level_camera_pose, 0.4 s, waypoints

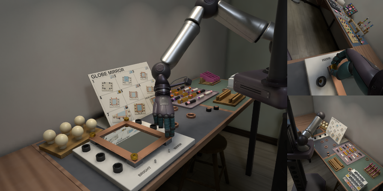R 73 370 686, 0 100 0, -2 0 -100, 15, tips 14 31 124, 24 60 125, 6 62 125, -10 43 56, -22 42 51. Base. Camera 436, -2 31 95, 100 6 0
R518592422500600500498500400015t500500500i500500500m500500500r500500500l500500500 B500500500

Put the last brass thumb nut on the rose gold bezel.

R518592422500600500503500400027t500492500i500509500m500508500r500500501l501500501
